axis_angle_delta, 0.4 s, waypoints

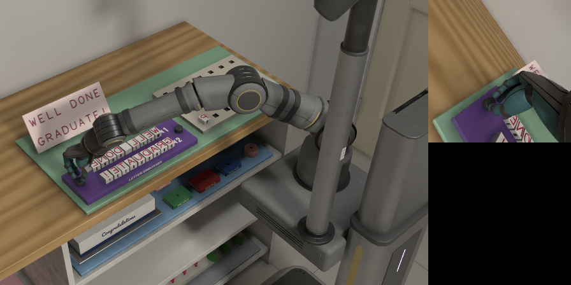R 421 503 59, 0 0 -100, 96 29 0, 12, tips 13 26 105, 18 51 106, 4 51 106. Base. Camera -603 1011 1146, 55 -51 -66, -66 -75 3

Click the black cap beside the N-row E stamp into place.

position: 0.0 0.0 0.0; gripper: 0.0; thumb: 0.0 0.8 0.0; index: 0.0 -0.9 0.0; middle: 0.0 -0.9 -0.1
